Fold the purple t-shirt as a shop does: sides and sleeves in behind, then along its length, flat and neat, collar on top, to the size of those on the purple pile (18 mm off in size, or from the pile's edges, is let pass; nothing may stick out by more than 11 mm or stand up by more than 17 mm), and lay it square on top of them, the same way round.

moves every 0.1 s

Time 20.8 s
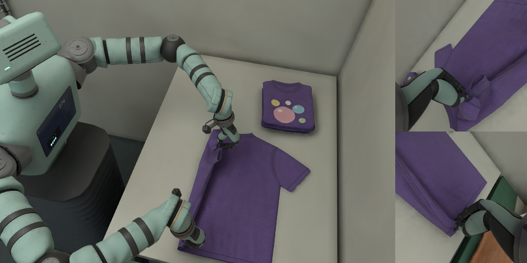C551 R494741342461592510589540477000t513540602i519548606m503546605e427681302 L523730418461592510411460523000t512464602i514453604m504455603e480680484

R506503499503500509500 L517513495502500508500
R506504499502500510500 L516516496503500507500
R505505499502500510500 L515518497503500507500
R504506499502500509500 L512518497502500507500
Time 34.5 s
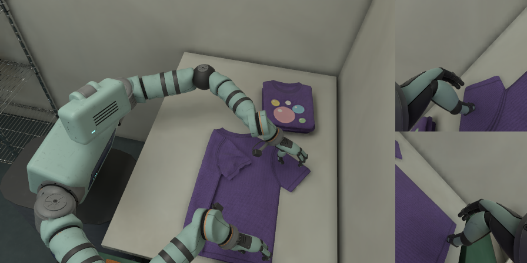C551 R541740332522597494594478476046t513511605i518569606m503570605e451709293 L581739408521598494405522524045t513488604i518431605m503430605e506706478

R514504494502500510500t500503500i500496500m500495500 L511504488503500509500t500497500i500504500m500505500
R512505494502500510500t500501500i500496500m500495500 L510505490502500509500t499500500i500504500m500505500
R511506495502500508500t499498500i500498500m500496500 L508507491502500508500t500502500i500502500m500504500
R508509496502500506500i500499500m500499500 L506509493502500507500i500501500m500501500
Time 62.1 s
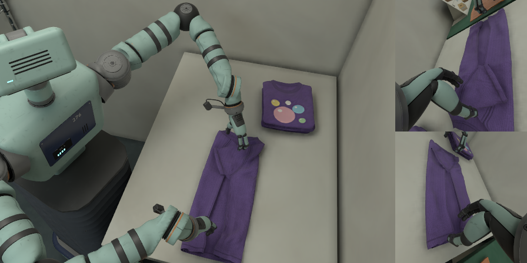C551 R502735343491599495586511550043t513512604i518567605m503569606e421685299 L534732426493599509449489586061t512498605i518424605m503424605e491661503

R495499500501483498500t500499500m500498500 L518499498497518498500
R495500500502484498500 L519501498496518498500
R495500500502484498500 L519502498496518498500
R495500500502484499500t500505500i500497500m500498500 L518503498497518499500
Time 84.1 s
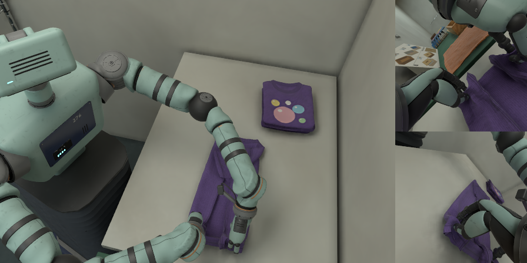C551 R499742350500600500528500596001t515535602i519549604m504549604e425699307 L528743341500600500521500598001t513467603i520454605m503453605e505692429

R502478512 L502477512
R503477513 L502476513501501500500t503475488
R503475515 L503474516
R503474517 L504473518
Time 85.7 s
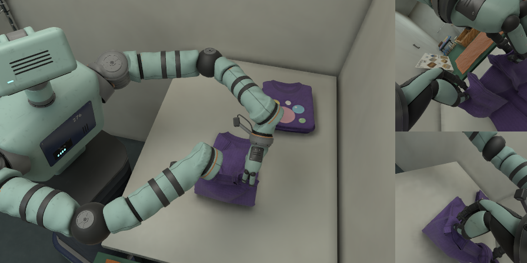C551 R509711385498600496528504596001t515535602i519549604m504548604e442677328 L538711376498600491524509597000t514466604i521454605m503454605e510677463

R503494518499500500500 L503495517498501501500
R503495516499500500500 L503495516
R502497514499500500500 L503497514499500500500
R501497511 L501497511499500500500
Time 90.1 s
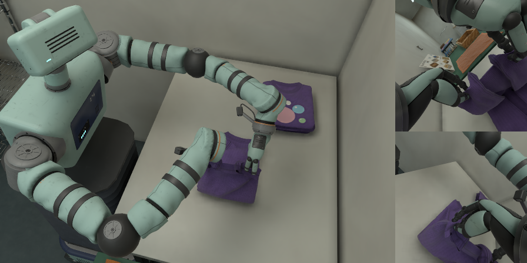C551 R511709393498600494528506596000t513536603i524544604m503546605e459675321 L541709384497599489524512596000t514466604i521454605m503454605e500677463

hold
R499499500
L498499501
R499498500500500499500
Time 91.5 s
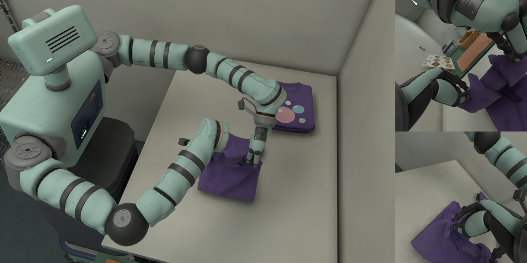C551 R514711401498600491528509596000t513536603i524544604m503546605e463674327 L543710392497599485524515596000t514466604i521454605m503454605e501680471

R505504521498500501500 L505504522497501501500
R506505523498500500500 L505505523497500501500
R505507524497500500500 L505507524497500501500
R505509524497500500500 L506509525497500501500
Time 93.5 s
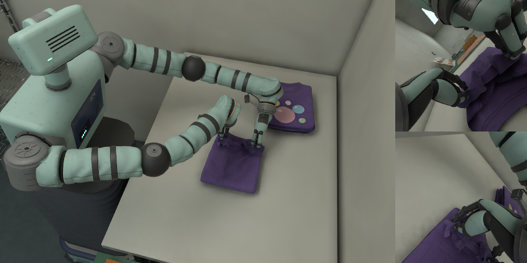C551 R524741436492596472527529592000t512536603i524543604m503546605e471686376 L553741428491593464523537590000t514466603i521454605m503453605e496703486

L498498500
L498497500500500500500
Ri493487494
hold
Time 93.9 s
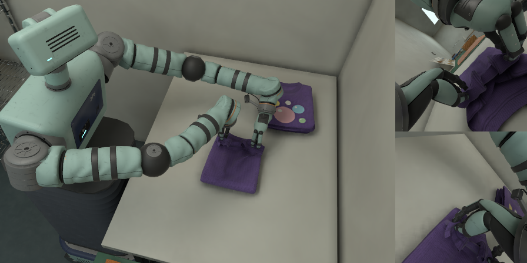C551 R524741436492596472527529592000t512537603i523543604m501546605e471686376 L553741428491593464523537590000t514466603i521454605m503453605e496703486

Ri495485493
Ri500482491
hold
Rm503490495
hold
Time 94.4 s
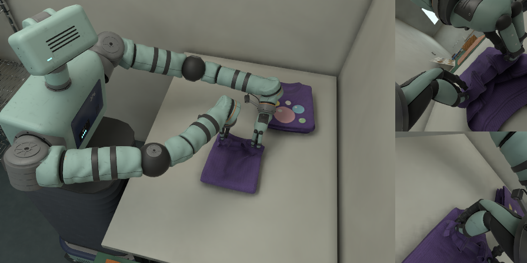C551 R524741436492596472527529592000t510537603i517546605m502547605e471686375 L553741428491593464523537590000t514466603i521454605m503453605e496703486

hold
hold
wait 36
R498493498 L497493498
R498487496 L497487496
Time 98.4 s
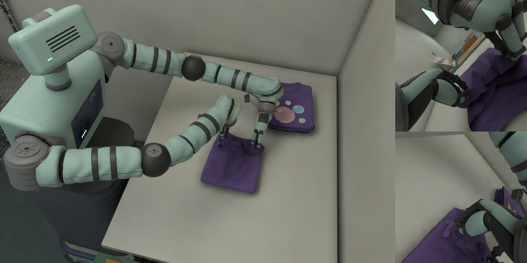C551 R524740436492596472527529592000t509537603i517545605m503548606e471685375 L553740428491593464523537590000t514466603i521454605m503453605e496703486

R497482494501500500500 L497482494501500500500
R496480493502500500500 L496479492502500500500
R496478491502500499500 L495477491
R496477488 L494476489501500499500
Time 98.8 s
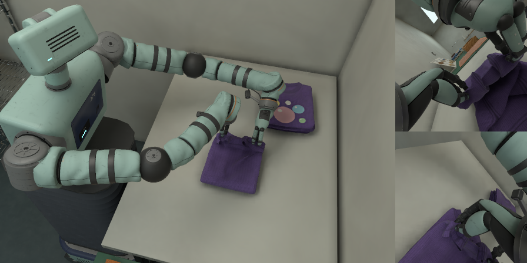C551 R523733433493596474527527592000t509537603i517545605m503548606e472682369 L552732425491593466523536591000t514466603i521454605m503453605e497701487

R495476486502500500500 L494475487502500499500
R494476485503500500500e500487479 L494475485503500499500
R494476483503500499500 L493476482503500499500
R493477481503500499500 L492478480503500499500
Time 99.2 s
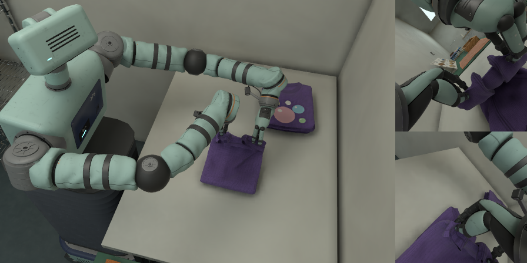C551 R521722426494597478527523593000t510537603i517546605m503548606e472676359 L550721418492595470524531592000t514466603i521454605m503453605e498696487

R492483480502500500500 L492483480503500499500
R493488481502500500500 L493488480503500499500
R494492482503500500500 L493493481503500500500
R494495482 L493495482502500500500
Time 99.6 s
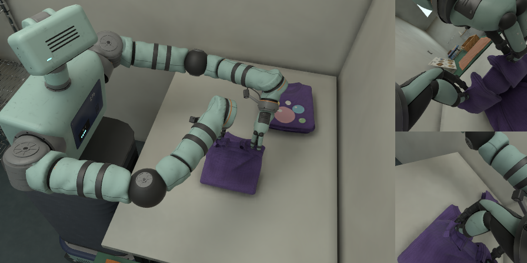C551 R519717418495598482528519594000t510537603i517546605m503548606e471674348 L548718409493596475524526593000t514466603i521454605m503453605e499693482

R494498484502500500500 L494496484502500499500
R495498487 L494497487
R496498493 L495498493
R498499498500500500500
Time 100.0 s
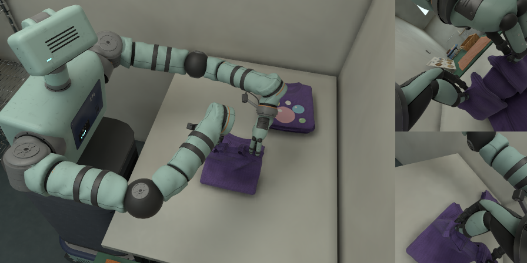C551 R517717414495598483528518595000t510537603i517546605m503548606e469675342 L546717405494597476524525594000t514466603i521454605m503453605e500692479

R499499500
hold
L499499500
hold
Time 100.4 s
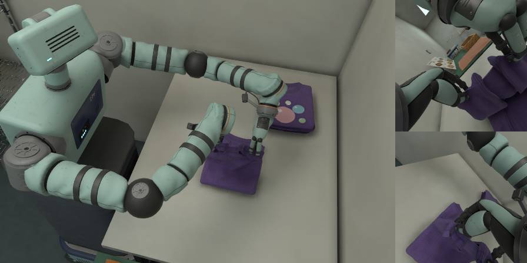C551 R517717414495598483528518594000t510537603i517546605m503548606e469675342 L547717405494597476524525594000t514466603i521454605m503453605e500692479

hold
L498498500
L498498500
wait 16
R497495496501500499500 L497495495501500500500
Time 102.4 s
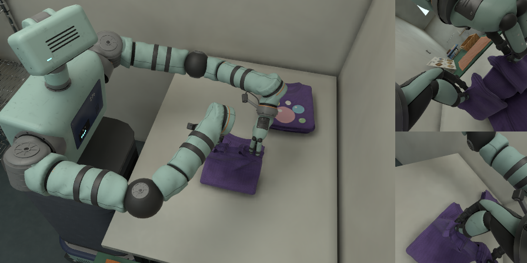C551 R517717414495598483528518594000t510537603i517546605m503548606e469675342 L547717405494597476524525594000t514466603i521454605m503453605e500692479

R496491491 L496491490502500499500
R494489485502500499500 L494489485503500499500
R493489482503500499500 L493488482503500499500
R493491479503500499500 L492491480504500499500
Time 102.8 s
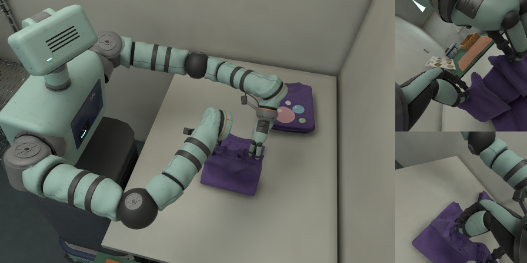C551 R515713407497599487528514595000t510536603i517546605m503548606e467674336 L545713398495598480524520595000t514466603i521454605m503454605e500689474

R493494478503501499500 L492494478504500498500
R492497479503500500500 L492497478503500498500
R492498480502500500500 L492498480503500499500
R494499483502500500500 L493498484
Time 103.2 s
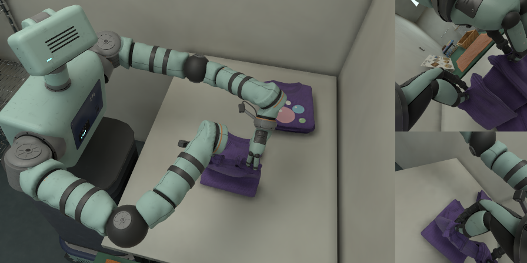C551 R513712398498600491529510595000t510536603i517546605m503548606e462676326 L542712389496599485525515596000t514466603i521454605m503454605e500686467

R495499487 L494498488502500499500
R497499493 L496498494
R498498498
hold
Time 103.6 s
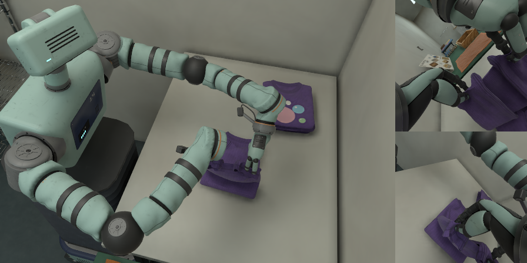C551 R512712395497600492528509595000t510536603i517546605m503548606e460676323 L541712386497599487525513596000t514466603i521454605m503454605e500685464

hold
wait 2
R499499501
hold
L499499502
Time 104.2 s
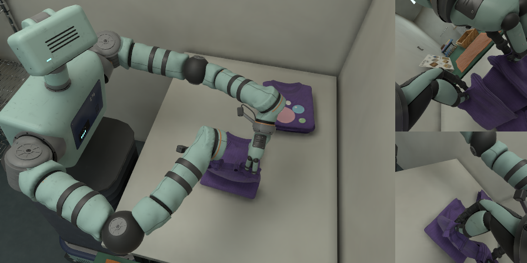C551 R512712395497600491528509595000t510536603i517546605m503548606e460676323 L541712386497599487525513596000t514466603i521454605m503454605e500685464

R499498501
hold
hold
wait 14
R500499505 L499498505499500500500
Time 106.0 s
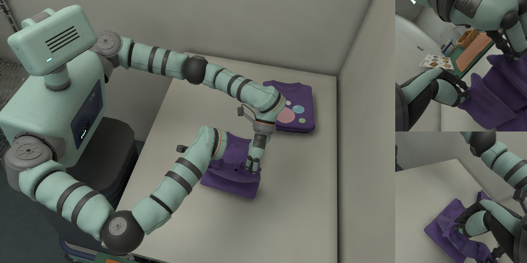C551 R512712396497600492528509595000t510536603i517546605m503548606e460676323 L542713387497599487525514596000t514466603i521454605m503454605e500685464

R502499511499500500500 L500498511
R503499515498500500500 L502499515498500501500e502500510
R504499518498500500500 L503499517497500501500
R504500519498500500500 L503500518497500501500
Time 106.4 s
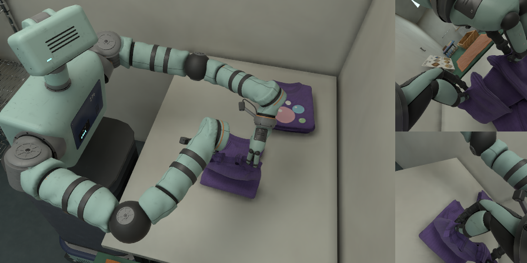C551 R514713402497599489528511595000t510536603i517546605m503548606e464675328 L543713393496599483524517595000t514466603i521454605m503454605e500686469

R504501520498500500500 L503501520497500501500
R505503521498500500500 L504502521496500501500
R505505522497500501500 L504504521496500502500
R505509522496500501500 L505508521496500502500
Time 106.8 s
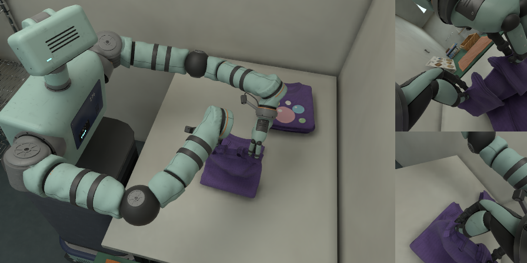C551 R517715411495599485528516595000t510536603i517546605m503548606e468675338 L545715402494597478524523594000t514466603i521454605m503454605e500690477

R505512522496500500500 L504513521496501501500
R504516520497500500500 L504516521496500501500
R504517519497500500500 L504517520496500501500
R504518518497500501500 L504517518496500501500
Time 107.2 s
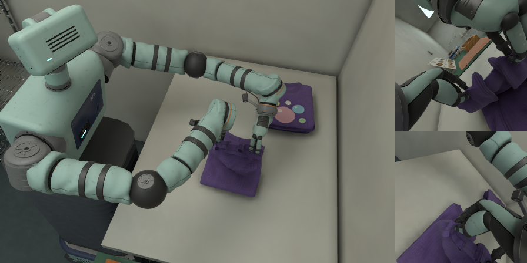C551 R519723420494598479528521594000t510536603i517546605m503548606e471677349 L548723411492595471524530593000t514466603i521454605m503453605e499696482

R503519516497500501500 L503518517496500501500
R503519514496500500500 L502519515497500501500
R503519513496500500500 L502520514497500501500
R502518511 L502518511497500500500
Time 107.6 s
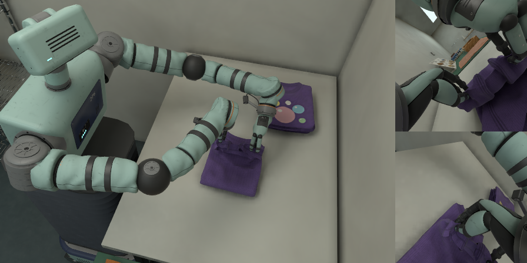C551 R521732427493596474527527592000t510536603i517546605m503548606e472681360 L550732417491594466523535591000t514466603i521454605m503453605e497701485

R501517509498500500500 L501518509498500500500
R501516507498500500500 L500516506498500500500
R501514506498500500500 L499514505498500500500
R500511504 L499512505
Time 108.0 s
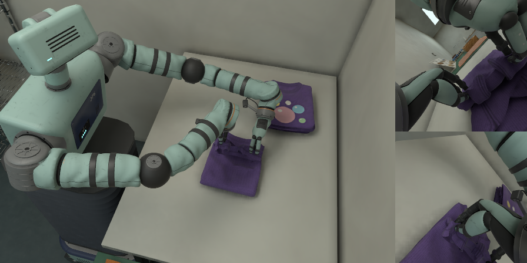C551 R522739430492595471527530591000t510536603i517546605m503548606e472685367 L551739420490592463523538589000t514466603i521454605m503453605e496705485

R499509503499500500500 L499510504499500500500
hold
R499500500
L498498499
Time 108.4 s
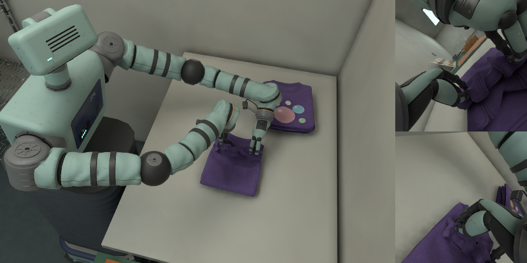C551 R522741431492595470527531591000t510536603i517546605m503548606e472686369 L551741421490592462523539589000t514466603i521454605m503453605e496706484

hold
hold
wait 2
R498498498
L497497498
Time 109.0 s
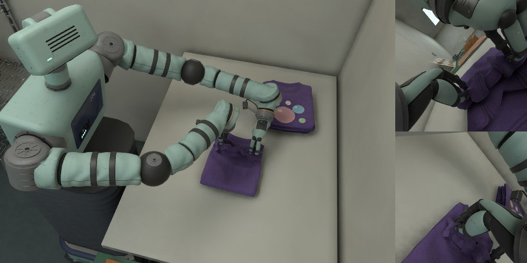C551 R522741431492595470527531591000t510536603i517546605m503548606e472686369 L551742421490592462523539589000t514466603i521454605m503453605e496705484

hold
L498498499
hold
hold
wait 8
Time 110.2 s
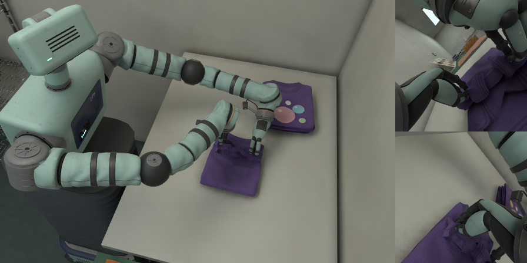C551 R522741431492595470527531591000t510536603i517546605m503548606e472686369 L551741421490592462523539589000t514466603i521454605m503453605e496705484

Rt506521490i500485493m501490495 L498498500501500500500t502478490i495515494m501507497
R498498500501500500500t504510496i500492497m501495497 L498498501t501489496i496508497m501503499
R498498500502500500500t504495501i502503500m501502499 L498498501502500500500t500503500i498498499m501496500
R499498500502500499500t504494501i502503500m501501499 L498498501t501505501i501498500m500497500
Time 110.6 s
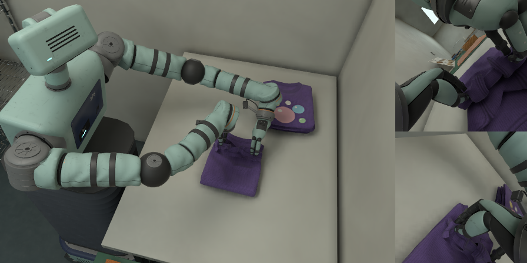C551 R522741431492596472527529592002t510533604i517547605m503549605e472686368 L551741421490593464523537590003t512468604i518452605m503451605e496705484

R499498500502500499500t504488501i501509500m501507499 L498497501502500499500t500511501i500492500m500492500
R499498500t502493501i501505501m500503500 L498497501502500499500t500508501i500495501m500496501
R499498500502500500500t501492500i501507500m500506500 L498497500502500499500t500508500i500493500m500493500
R499498501503500499500t500498500i500503500m500502500 L498497501502500499500t500502500i500498500m500498500
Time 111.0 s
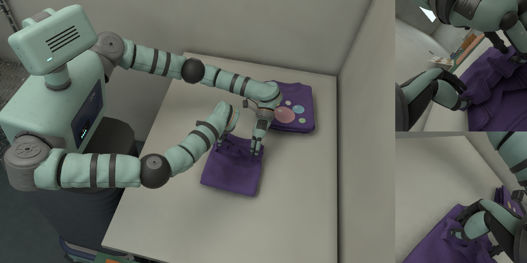C551 R523741432492597475527526593018t513524605i518554605m504554605e472687367 L551741422491594467523534591019t512477604i518445605m503445605e496705484

R499497500503500499500t499494500i500507500m500507500 L498497501503500499500t500506500i500494500m500494500
R498496499504500499500t499498500i500502500m500503500 L498496501504500499500t500502500i500498500m500498500
R498493500507500498500t500493500i500506500m500507500 L498493500507500498500t500507500i500493500m500493500
R499490499509500497500t500498500i500501500m500502500e500501485 L498490500509500498500t500501500i500498500m500499500
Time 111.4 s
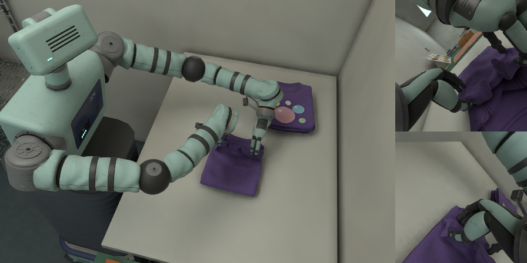C551 R523740432495598483528518594028t513519605i518560605m504560605e472688364 L551740423493597475524526593029t512482605i518440605m503439605e496703485

R498488498510500497500t500493500i500507500m500506500 L498487499510500497500t500506500i500494500m500494500
R498487498510501497500t500498500i500502500m500502500 L498486499510500497500t500502500i500498500m500498500
R498488497510500497500t500493500i500507500m500507500 L497487499510500497500t500507500i500493500m500493500
R498489496511500497500t500498500i500502500m500502500 L496489497511500497500t500502500i500499500m500499500e505484495
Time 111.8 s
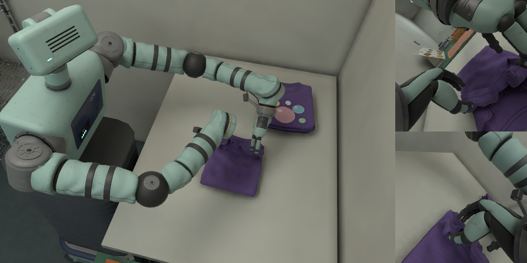C551 R523735432500600498528502596039t513514605i518565605m504565605e471689355 L551735423497599490525511596039t512486605i518434606m503434605e498699486

R498490494512500497500t500493500i500506500m500506500 L496489494512500497500t500506500i500494500m500494500
R497491491512500496500t500498500i500502500m500501500 L495490493512500497500t501502500i500499500m500499500
R496492488511500496500t500493500i500507500m500506500 L494491491511500497500t501507500i500493500m500493500
R496493488510500497500t500498500i500502500m500502500 L495492491510500497500t500502500i500499500m500498500
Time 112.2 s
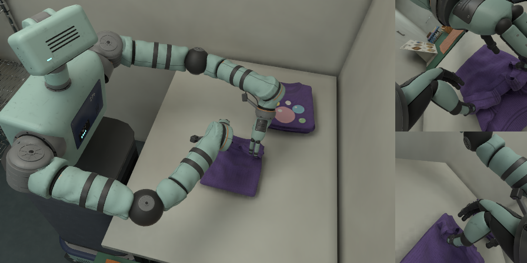C551 R522731428505599515528484595049t512509605i518570605m503570605e468694346 L550732420502600507525493597048t513491605i518430606m503430605e500692483

R497493489509500498500t500494500i500506500m500506500 L495492491509500498500t500506500i500494500m500494500
R497494490508500498500 L495493492508500498500
R497496494505500499500 L496495494505500498500
L497497498
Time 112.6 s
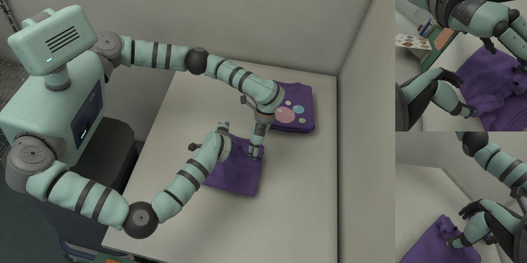C551 R522730425507597525528474593057t512505605i518575605m503574605e465698339 L549730417504598517524482595057t513495605i518426606m503426605e500689479

hold
hold
hold
hold
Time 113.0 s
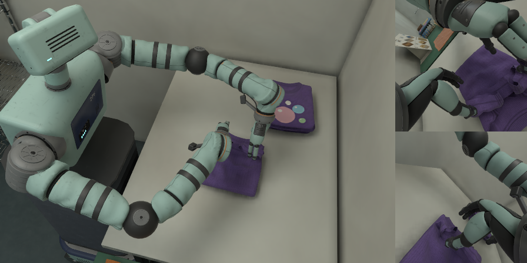C551 R522730426507597525528475593058t512504605i518575605m503574605e465698339 L549730418504598517524483595057t513495605i518426606m503426605e500689479

R498502499502500499500 L498502498502500500500
R497505499503500498500t500499500m500501500 L498505496504500499500i500501500m500501500
R497507498504500498500 L498507495506500498500t500496500
R497508499505500498500i500501500 L498508495507500498500t500499500
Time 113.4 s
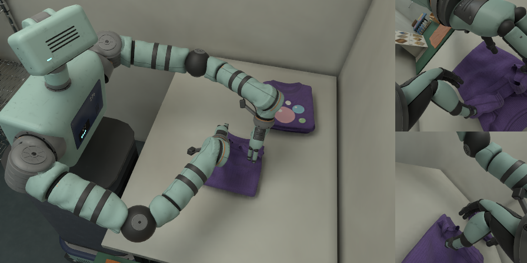C551 R521733425509595529527469591059t512504605i518575605m503575605e463702338 L549733416506597524524476594055t513494605i518426606m503426605e500689476

R498510499506499498500 L498509497507500498500t500497500i500501500m500501500
R498511500505499498500 L498510498506500498500t500493500i499505500m500503500
R499511501504500499500 L499510500506500498500t500499500i499500500m500501500
R499510503504500499500 L499509502506500498500t500495500i500503500m500503500
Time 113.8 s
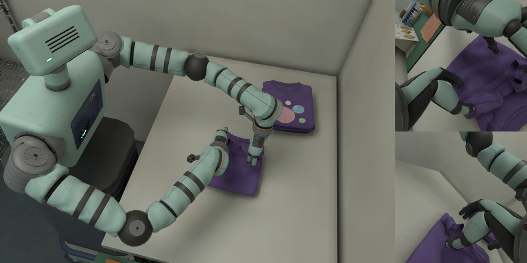C551 R521738426511593536526462589059t512503605i518576605m503575605e460709338 L549738416508594533523466591049t513490605i517428606m503428605e500689472

R499510504503500499500 L498508502505500499500t500503500i500499500m500501500
R500508504503500499500 L499507503504500499500
R501504506 L500504506503500499500i500499500m500499500
R501500509 L500501508
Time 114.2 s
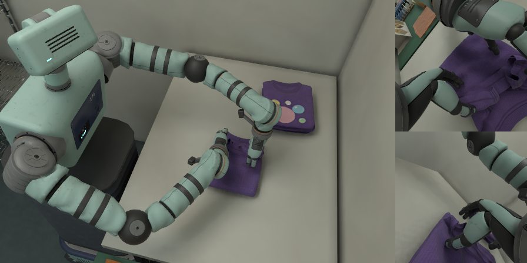C551 R522741428511591540525459588059t512503605i518576605m503575605e459713341 L549741418509592538523461589051t513492605i518428606m503429605e500690471

R501499511 L501499510
R502499511 L502498512501500500500
R502499512 L502498512
R502498512 L502499512
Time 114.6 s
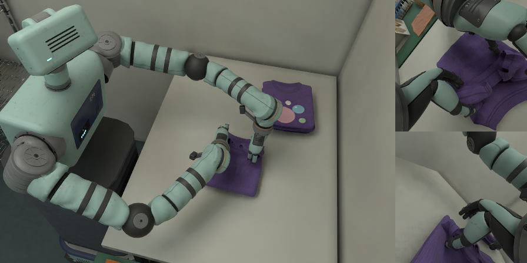C551 R523742433511591539525459588059t512503605i518576605m503575605e461713345 L550741422509592539523460589052t513493605i518428606m503428605e500690474

R502498512 L502499513
R503499512 L502498514
R503499514 L502499514
R503498514 L503499515501500499500
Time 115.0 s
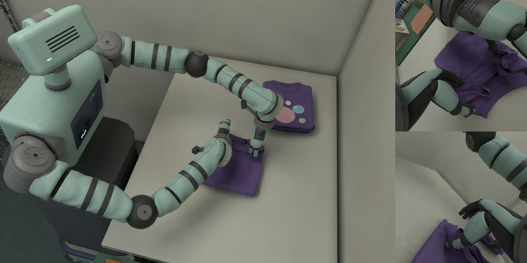C551 R525742439511591539525459588059t512503605i518576605m503575605e462712351 L552742429509592539523460589052t513493605i518428606m503428605e500691478

R503498514 L503498515
R503499514 L503498516500500500500
R503499514 L503499517
R503499516 L503500517
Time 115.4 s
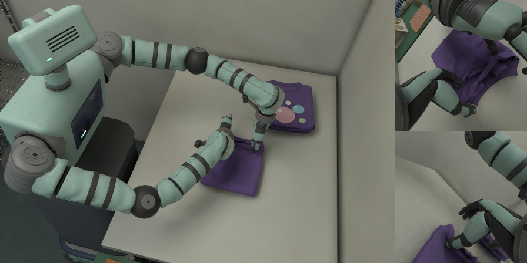C551 R527742446511591539525459588059t512503605i518576605m503575605e464711358 L554742436509592539523460589052t513493605i518428606m503428605e500691482

R503499516 L503500517
R503499515 L502499516
R503499513 L501498513
R502499511 L501497510499500500500
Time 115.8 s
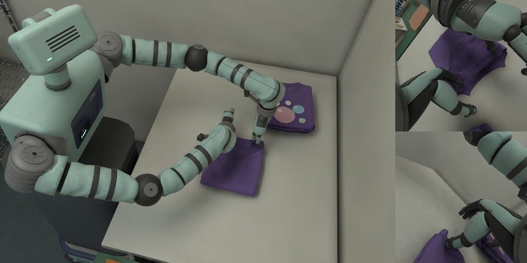C551 R529743452511591539525459588059t512503605i518576605m503575605e465710366 L556742443509592539523460589052t513493605i518428606m503428605e500691486

R500497509 L501496508498500500500
R500494506499500500500 L500494507497500501500
R500491504 L499491506497500501500
R499489504499501500500 L499489505497500501500
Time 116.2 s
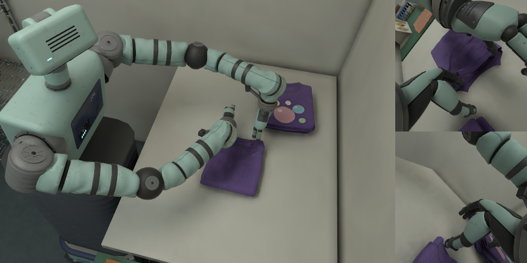C551 R530741455511592538525460588059t512503605i518576605m503575605e466707370 L557740446508593535523464590052t513493605i518428606m503428605e499691489

R499487503498501500500 L499488503497500501500
R499486502 L499488503497500500500
R498486501 L499488502497500500500
R498486501500500500500 L498488501498500501500
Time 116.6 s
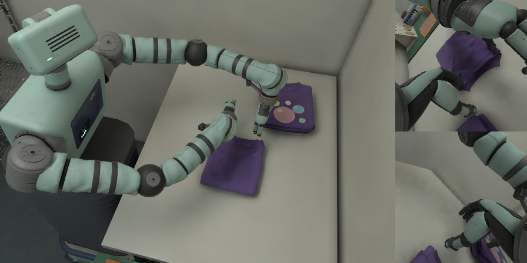C551 R530736457511592537526462589059t512503605i518576605m503575605e467704370 L557736447508595531524468592052t513493605i518428606m503428605e499689491

R499491500 L498492500
hold
R498498499
hold
B500500499
